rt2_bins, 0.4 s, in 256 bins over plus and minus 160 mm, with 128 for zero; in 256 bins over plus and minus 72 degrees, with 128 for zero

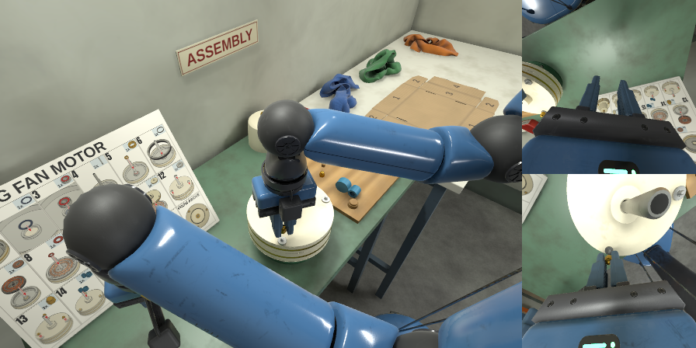R 411 120 151, 0 0 -100, -52 -85 0, 12. L 440 340 176, 13 -7 -99, 50 87 0, 34. Base. Camera 199 373 618, 51 -49 -71, -72 -70 -3

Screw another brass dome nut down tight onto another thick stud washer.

0 128 129 109 128 128 128 255 128 128 128 128 128 128 163 128 128 128
